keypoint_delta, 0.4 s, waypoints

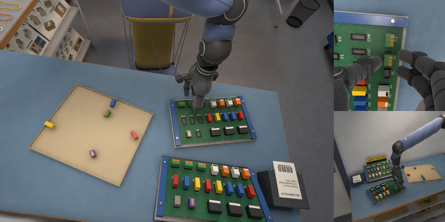R 147 563 332, 0 100 4, -12 -4 99, 24, tips 0 -24 176, 15 23 178, -15 23 178. Camera 657, 8 90 43, 100 -9 0

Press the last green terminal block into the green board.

R357478482519500497475502490t500499500i500500500m500501500
